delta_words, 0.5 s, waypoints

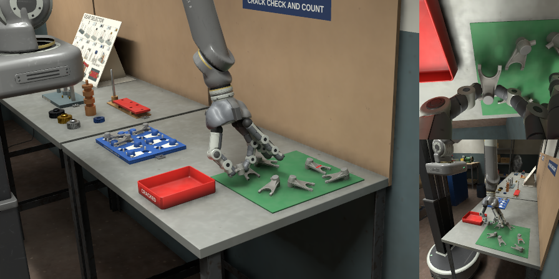R 41 592 1420, 17 96 -21, 88 -5 46, 18, tips 0 -23 175, 30 108 171, 0 19 177, -30 106 171. Base. Camera 652, -2 34 94, 100 5 0

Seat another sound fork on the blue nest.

R left 39 up 60 away 25 tipnear 15 cw 9 tipright 10 close 14t500508498i500491504m500489496r500502499 B500500500
